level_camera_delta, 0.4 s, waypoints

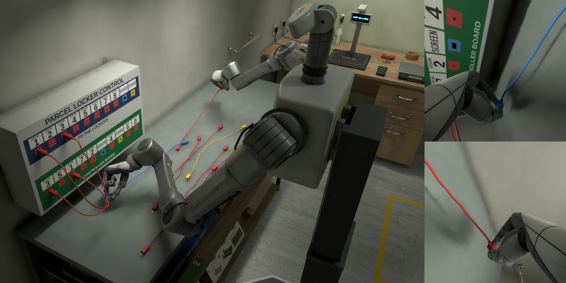R 85 908 1909, 30 77 57, -88 0 47, 3, tips 16 38 134, 17 65 136, 7 49 69, -11 46 61. L -352 963 1059, -28 77 -58, 90 0 -44, 4, tips 16 -36 134, 17 -64 135, 7 -49 68, -11 -46 61. Base. Camera 1028, 2 56 83, 100 -3 0

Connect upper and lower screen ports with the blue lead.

R506498509500500500497t500506498i501493497m500500500r500500500 L498500497500500500496t501493498i501507498m500500500r500501501 B500500500
